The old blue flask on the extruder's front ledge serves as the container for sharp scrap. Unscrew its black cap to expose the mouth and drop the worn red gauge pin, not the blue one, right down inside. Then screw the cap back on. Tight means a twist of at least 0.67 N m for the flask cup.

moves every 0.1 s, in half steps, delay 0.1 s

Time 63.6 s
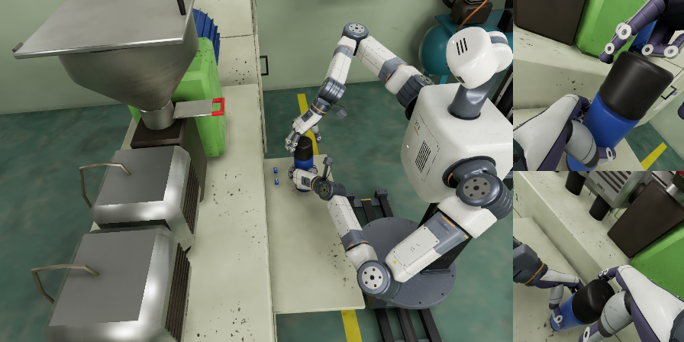C548 R527709467500600497406499465096t514487623i524606624m507610625r490541561l479539556e582653555 L527740468514547587599499485065t518493624i521414625m504413625r488414622l473417609e567723342

Rt501502501r500500504l500500502 Lt500485500i500508500m500504500r500502500
Rr500500502l500500502 Lt500501500i500499500m500499500r500499500l500499500
R500490500r500500502 L500500500t500503500i500497500m500497500r500496500l500497500
R500476500m500499500r500500502 Lt500504499i500495500m500495500r500494500l501497500
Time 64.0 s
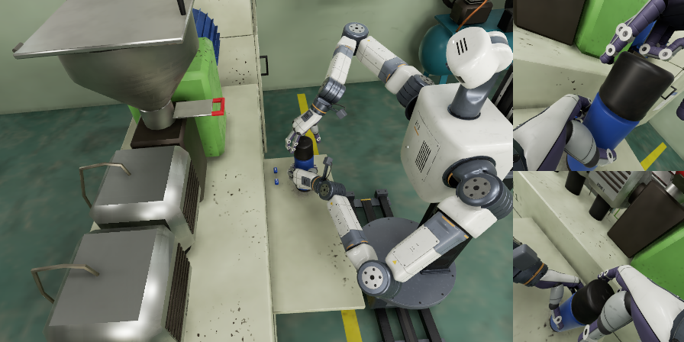C548 R527708467500600497406499465096t515489623i523604625m506605625r490541565l478539559e582653555 L527740468514547587599498485070t518497624i521412625m503411626r488412622l473415609e567723342

R503450503t500501500 Lt499514499i500485500m501485500r500485500l500489497
R509430504 L499500498500500502500t498518497i500484499m501483500r500487500l500485495
R524422510 L498498489t497515497i500491499m500490500r500490499
R540428515e538482513 L499496479t498504499r500495499
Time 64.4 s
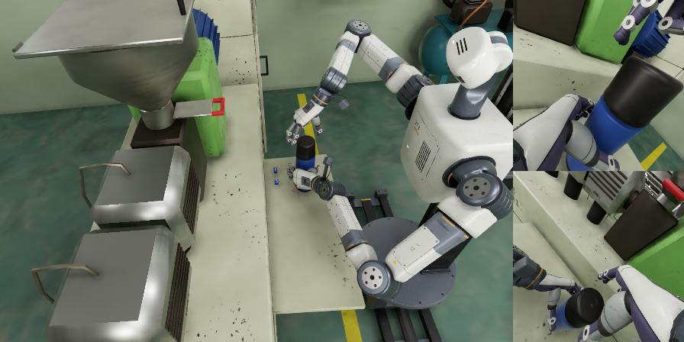C548 R529696468500600497406499465096t515490623i523604625m506604625r490541566l478539559e585650556 L527740467514547587599499485096t516514622i521396625m504395626r488398622l473400605e567723341

R538448515 L495492458t499498501l499497498
R529466509 L492488437500500498500t500495502r500499500
R514484503 L487488423
L487488423e510456430
